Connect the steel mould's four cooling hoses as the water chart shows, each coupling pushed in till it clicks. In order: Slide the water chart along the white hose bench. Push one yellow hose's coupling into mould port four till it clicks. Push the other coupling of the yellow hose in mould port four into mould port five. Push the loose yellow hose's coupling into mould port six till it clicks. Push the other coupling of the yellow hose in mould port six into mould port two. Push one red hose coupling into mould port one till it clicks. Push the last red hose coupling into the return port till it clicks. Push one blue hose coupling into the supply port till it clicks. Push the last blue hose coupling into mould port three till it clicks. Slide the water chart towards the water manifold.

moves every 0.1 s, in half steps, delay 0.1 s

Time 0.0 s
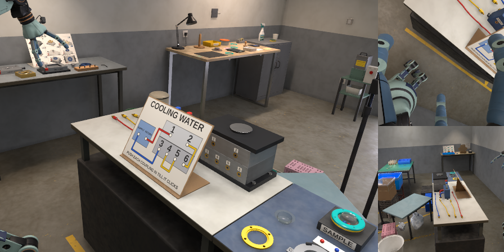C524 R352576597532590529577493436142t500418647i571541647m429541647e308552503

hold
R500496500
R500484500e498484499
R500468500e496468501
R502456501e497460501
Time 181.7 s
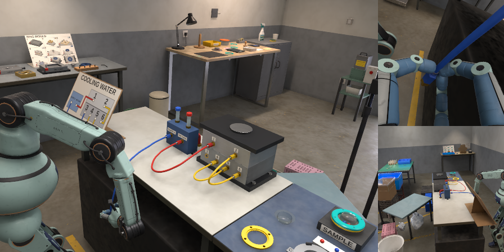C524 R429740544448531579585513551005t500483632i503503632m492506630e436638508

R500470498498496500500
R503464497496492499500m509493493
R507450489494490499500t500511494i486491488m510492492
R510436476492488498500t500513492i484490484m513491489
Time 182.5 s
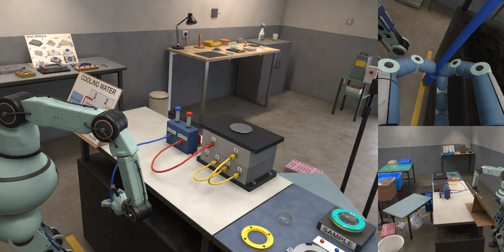C524 R432715534438539568578516561004t500484632i503503632m492506631e438609507

R527398449488476499500t500520485
R534398455486472497500
R541398467481464493500
R547404479477456492500t500520485i475485472
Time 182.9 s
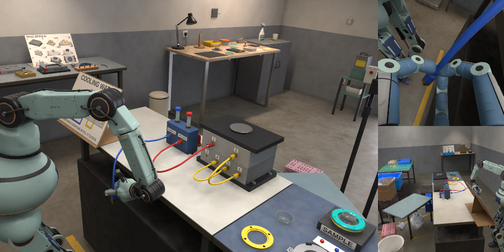C524 R438693523429548552566520572004t500484632i502503632m493506631e436590511

R553412493474448489500m521486477
R558424509473442485500t500521485
R559434519472438480500i475484472
R557444527472438479500
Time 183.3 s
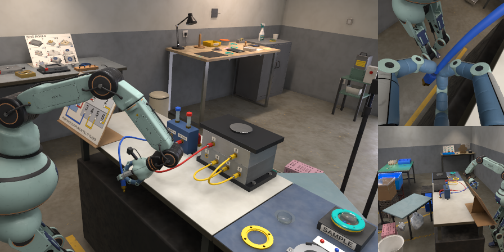C524 R451673522423564504532533589004t500485632i502503632m493507631e433578528

R559448529473438477500
R558450531474438473500t500520486i476485474m520486479
R559458538478438472500t500518487i479486478m518488482
R561464542481436470500
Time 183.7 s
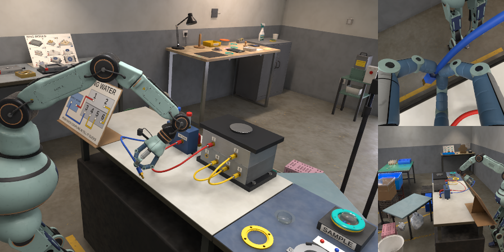C524 R464663527446574460499547588004t500484633i502503633m492506632e427568545

R562472547483438469500i478486477
R563480553486438467500t500518487i479486478
R563490559488440466500t500516489i481487481m516489485
R562498563490442465500t500515490i482488483m515490487
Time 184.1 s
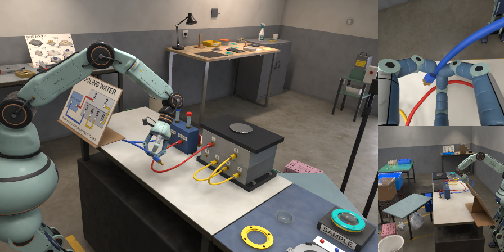C524 R477658535483576437476559577004t500484633i502503633m492506632e419561557

R554502565494440466500t500516489i482487482m515489486
R538504568497438464500
R514512559500442467500m516489485
R500524548503450472500i481487481
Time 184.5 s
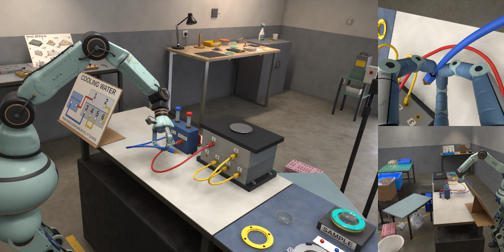C524 R489658549531571437462570560004t500484634i502503633m492506632e410555563

R534540529503464478500t500517488m517489484
R577552513503476486500i480487480
R600560505502480490500t500518487i480487479m518488483
R601556501502482490500i479486478m518488482
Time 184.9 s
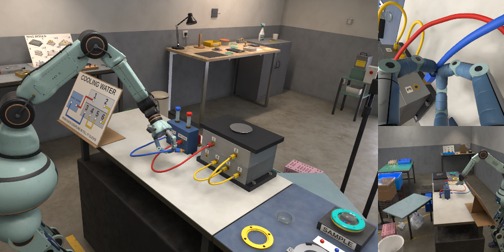C524 R501667555555566448459575551004t500484634i501503633m492506632e416562565

R588548504503482488500t500519486i479486477m519488481
R571536506503478486500
R546524507503478486500t500520485i478485476m520487480
R525512508505480489500
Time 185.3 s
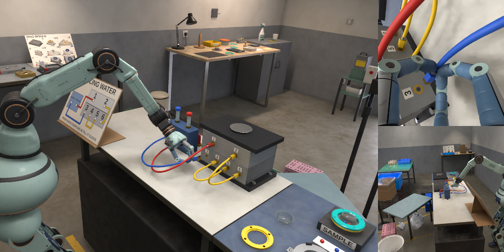C524 R519677556569561460458578546004t500484634i501503633m492506632e424573563

R509504506504486493500t500517488i481487480m517489484
Rt500515490i483489484m514491487
Rt500512492i486490488m511492491
Rt500510494i490492492m508494494
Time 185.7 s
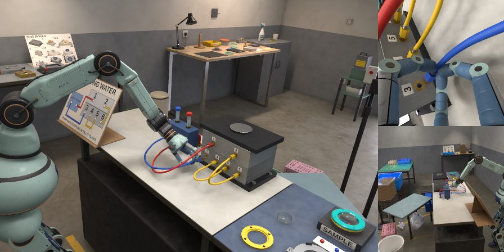C524 R521677557573559465458579545004t500484634i501503633m492506632e424573562

R502500500i489492491
R504498501503500495500t500511493i488491490m509494493
R505496503509500490500t500510494i490492491m508494494
R505496505509498490500i491493492m507495494
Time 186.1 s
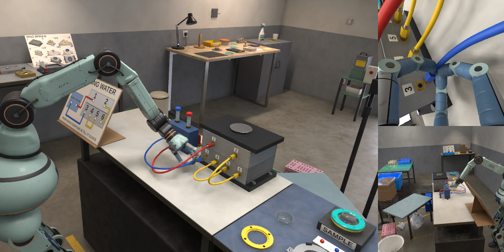C524 R521677558574558466460579546004t500483634i501503634m491506632e424573562

R505498505509498490500t500507496i494495495m504497497
hold
hold
hold
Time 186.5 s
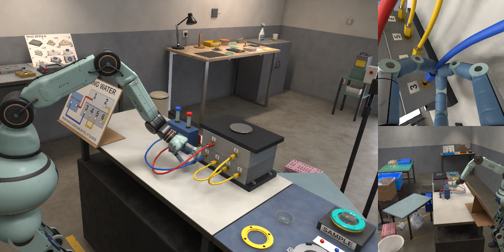C524 R522676558578555470464579550005t500483635i502503634m491506633e424573562

R501498504502498500500
R504500507502496499500
R507502506
R509504506
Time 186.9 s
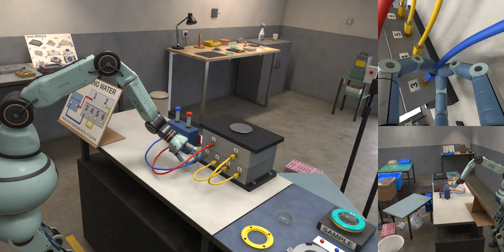C524 R523676559579555471464579550005t500483635i502503634m491506633e425573562

R510502509
R508500508
Rt500508495i493494494m505496496
Ri492493493m506495496
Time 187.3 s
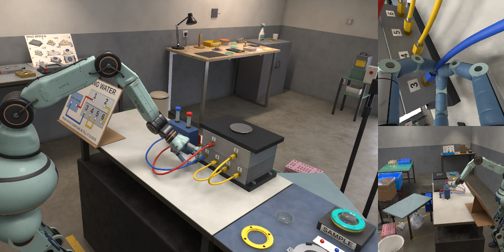C524 R524677560579555471464579550005t500483635i502503634m491506632e425574562

Rt500509494i491493492m507495495
hold
R505500503t500510494i490492491m508494494
R506498508t500511493i489492490m509494493
R508498510500502502500
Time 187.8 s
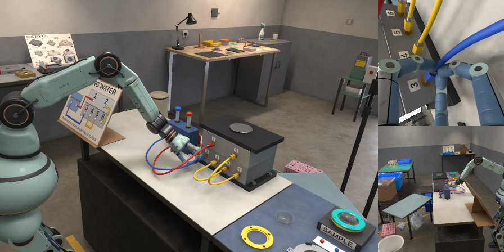C524 R525677561579555471464579550005t500483635i502503634m491506632e425574562

R513498514t500512493i488491489m510493492
R515500514t500509494i490493492m508495495
R516498517t500510494m508494494
R518498519i489492491
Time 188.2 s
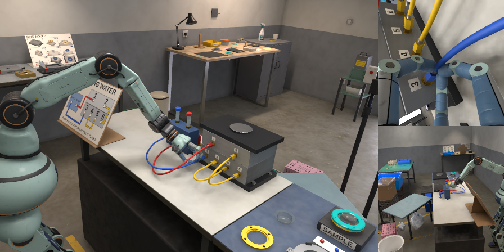C524 R526676562578555470464578551005t500483634i502503634m492507632e425576563

R518500519t500511493i489492490m509493493
Ri488491489
R508498508t500512493i487491489m510492492
R501498502t500513492i486490488
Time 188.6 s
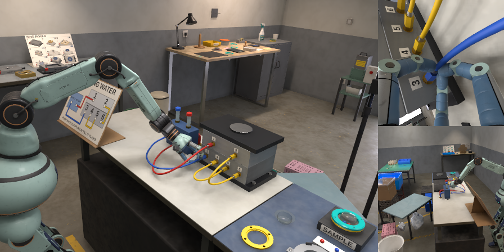C524 R527676563578555470464578551005t500483634i502503634m492507632e425576563

R499500498i486490487m511491491
R497500497t500513491i485490486m512491490
Rt500514491i485489486
Rt500513492i486490488m511492491
